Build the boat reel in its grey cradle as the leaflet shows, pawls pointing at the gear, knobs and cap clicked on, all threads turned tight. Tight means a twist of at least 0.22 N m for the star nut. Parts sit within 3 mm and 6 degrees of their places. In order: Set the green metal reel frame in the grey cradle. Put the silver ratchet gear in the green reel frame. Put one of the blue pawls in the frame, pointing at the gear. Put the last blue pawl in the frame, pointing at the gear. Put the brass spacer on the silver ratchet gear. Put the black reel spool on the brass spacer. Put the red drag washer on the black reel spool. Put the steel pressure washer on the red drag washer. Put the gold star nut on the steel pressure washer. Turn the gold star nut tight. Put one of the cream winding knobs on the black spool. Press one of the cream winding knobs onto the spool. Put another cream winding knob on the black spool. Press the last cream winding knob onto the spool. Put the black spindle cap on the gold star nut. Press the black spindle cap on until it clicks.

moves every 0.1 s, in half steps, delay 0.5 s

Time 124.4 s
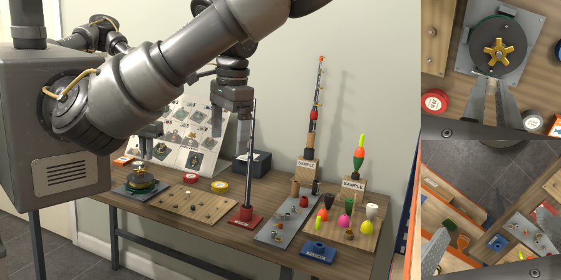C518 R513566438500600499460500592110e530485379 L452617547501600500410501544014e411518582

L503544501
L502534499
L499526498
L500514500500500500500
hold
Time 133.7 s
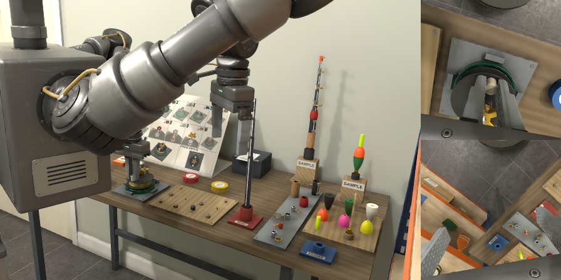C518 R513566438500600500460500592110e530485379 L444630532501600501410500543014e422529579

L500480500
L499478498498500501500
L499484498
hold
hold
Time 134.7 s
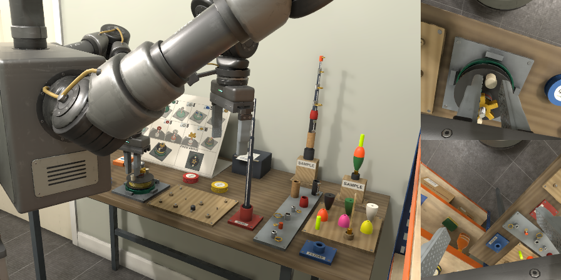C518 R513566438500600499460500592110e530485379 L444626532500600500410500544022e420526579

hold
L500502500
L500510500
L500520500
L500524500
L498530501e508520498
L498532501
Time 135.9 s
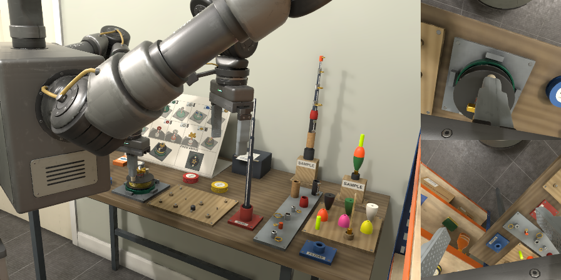C518 R513566438500600500460500592110e530485379 L444627532501600501410501544000e421526579

L525462487498498501500
L550460471500496500525
L574486456500494500500
L589514450500494500500
L595530452500494500500e584522440
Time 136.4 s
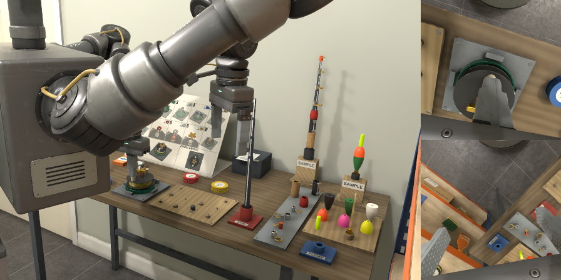C518 R513566438500600500460500592110e530485379 L444627532500600500410500544000e421525579

L596532451500494500500
L594532450500492500500
L593530449500492500500
L593530449499494498500
L590530452501494497500
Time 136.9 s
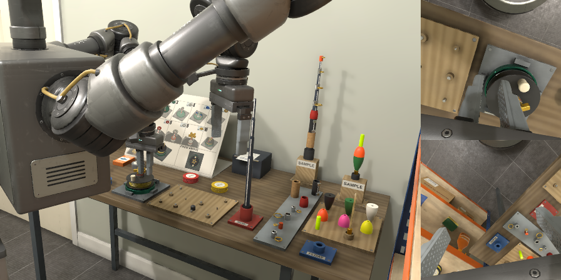C518 R513566438500600500460500592110e530485379 L460623523500600500408500540025e437524568

L574526461501494497500
L557520472
L531524486
L511530494
L500532500
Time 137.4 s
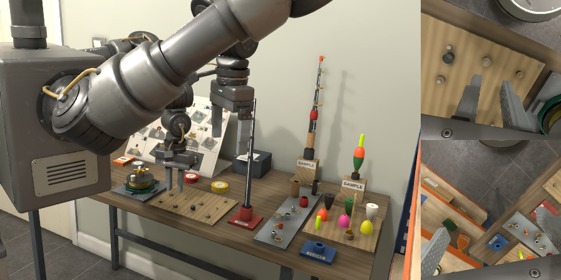C518 R513566438500600499460500592110e530484379 L486632509499600500406500533025e453532550

L498524501500500500500
L498514501
hold
hold
hold
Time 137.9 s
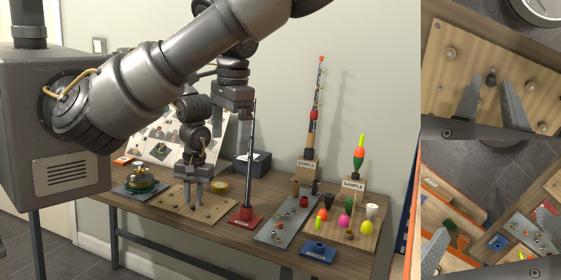C518 R513566438500600499460500592110e530484379 L494639505500600500405500532025e458538543

L501500502500500500475
hold
L500500500
hold
hold
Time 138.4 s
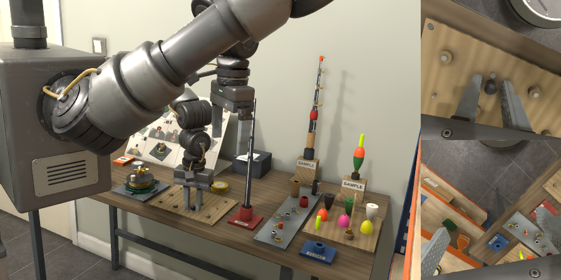C518 R513566438500600499460500592110e530485379 L494641505500600500405500532025e458539543

hold
L500486500
L495470503
L474454519
L447448537
L429450554
L418456564
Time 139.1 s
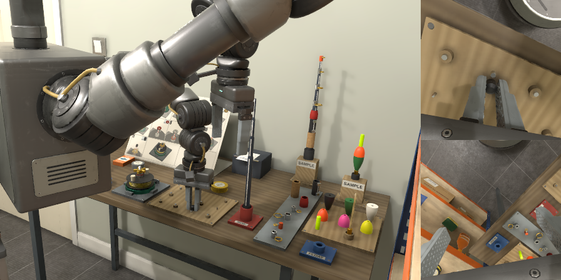C518 R513566438500600499460500592110e530485379 L494640505500600500405500532014e458539543

L415460566e430458573
L414460564e423460572
L414460564e419460565
L414460564e412464565
L412460565e407464559
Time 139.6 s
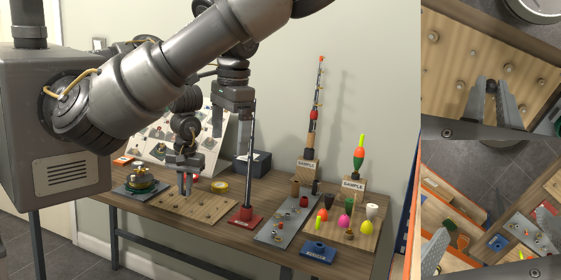C518 R513566438500600500460500592110e530485379 L483629513501600500405500532014e448529557

L417462562e404468553
L431468550e414474543
L449476536500500500500e432480529
L472488519
L490496507
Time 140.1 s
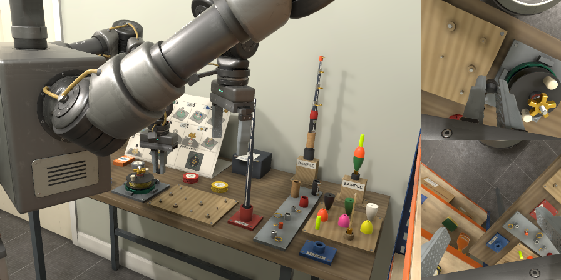C518 R513566438500600500460500592110e530485379 L461619530500600500405500532014e426519574

hold
hold
L500518500
L500536500
L500542500
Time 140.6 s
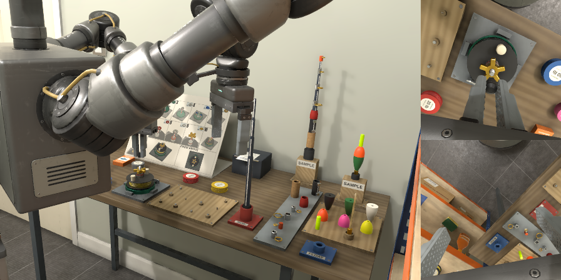C518 R513566438500600499460500592110e530485379 L448612540501600500405501532014e412515581

L501536502
L501528502
L500522500
L500512500500498500500
hold
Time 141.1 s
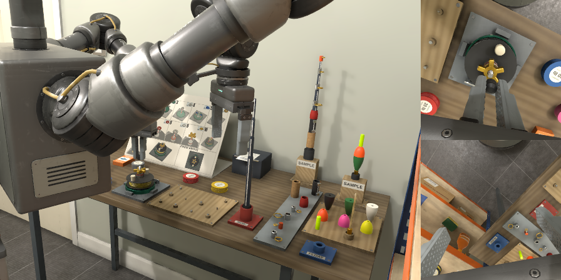C518 R513566438500600500460500592110e530485379 L448617540500600500405500532014e414519581

hold
hold
L499502498500500500510
L499502498500500500508
hold
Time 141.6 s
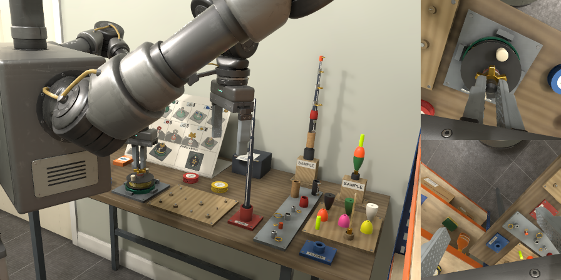C518 R513566438500600500460500592110e530485379 L448623540500600500405500531014e415523582

L500500500
L500490500
L501474502
L501470502
L500482500
hold
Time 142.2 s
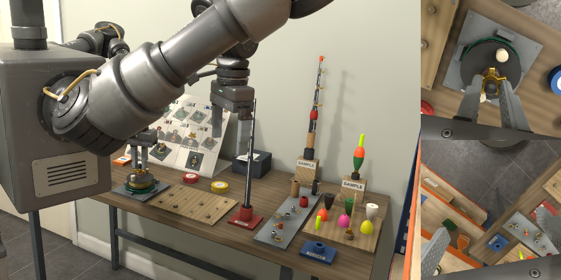C518 R513566438500600499460500592110e530485379 L448623540500600500405500531022e415523582

hold
L501500502500500500478
hold
hold
hold
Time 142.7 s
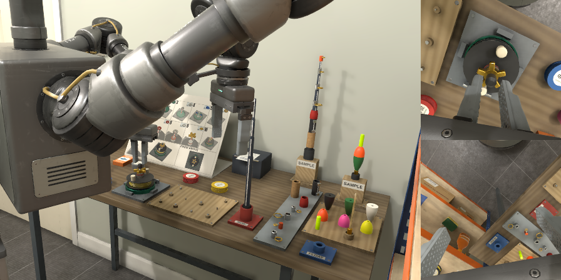C518 R513566438500600499460500592110e530485379 L448618540500600500405500531022e414520581

L500502500
L500510500
L500520500
L500526500
L500532500
